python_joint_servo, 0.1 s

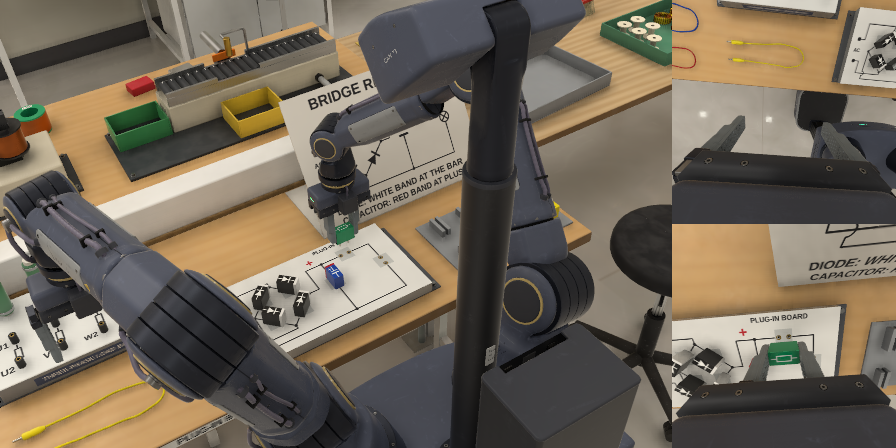R joints -10 43 10 91 -31 58 37, 495 -91 81, -1 0 -100, 0 -100 0, 39. L joints 0 -13 -15 101 -23 86 -15, 287 393 290, 0 0 -100, 0 -100 0, 110. Torso joints 530. Base. Camera -459 377 1015, 68 -33 -65, -49 -87 -8
right.servo_j([-0.169, 0.742, 0.178, 1.593, -0.544, 1.005, 0.648])
right.gripper.move(0.039)
left.servo_j([0.008, -0.226, -0.260, 1.770, -0.396, 1.501, -0.254])
left.gripper.move(0.110)
torso.move(0.530)
base.move(0.000, 0.000, 0.000)

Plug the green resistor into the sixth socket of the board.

right.servo_j([-0.167, 0.763, 0.169, 1.600, -0.552, 0.977, 0.655])
right.gripper.move(0.029)
